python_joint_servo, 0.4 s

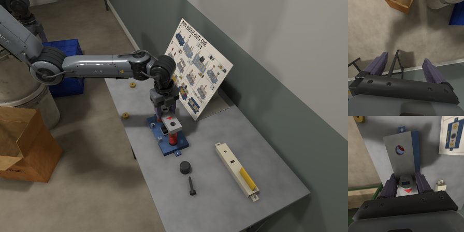R joints 19 10 24 71 24 -93 44, 481 -504 147, 0 0 -100, 100 -7 0, 48. L joints -50 10 -7 134 -4 -84 -13, 150 221 153, 0 0 -100, 48 88 0, 94. Torso joints 668. Base. Camera 215 -1030 818, 32 56 -76, 86 -51 -1
right.servo_j([0.334, 0.183, 0.415, 1.247, 0.423, -1.626, 0.766])
right.gripper.move(0.048)
left.servo_j([-0.871, 0.166, -0.129, 2.345, -0.062, -1.464, -0.226])
left.gripper.move(0.094)
torso.move(0.668)
base.move(0.000, 0.000, 0.000)

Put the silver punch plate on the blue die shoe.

right.servo_j([0.343, 0.176, 0.405, 1.225, 0.438, -1.612, 0.790])
right.gripper.move(0.037)
left.servo_j([-0.870, 0.165, -0.129, 2.344, -0.062, -1.464, -0.226])
